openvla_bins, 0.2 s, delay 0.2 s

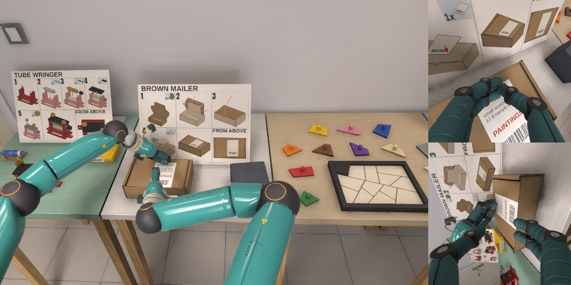R -173 124 971, -10 -24 97, 3 97 24, 45, tips 0 -32 146, 12 30 147, -12 31 146. L -167 61 1110, 54 39 75, 76 17 -63, 0, tips 0 4 145, 12 -4 146, -12 -5 145. Base. Camera 840, -5 -76 -64

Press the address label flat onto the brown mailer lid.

140 118 115 117 127 129 98 128 128 128 128 128 128 128 128 128 128 138 124 128 128 128 0 128 128 128 128 128 128 128 128 128 128 128 128
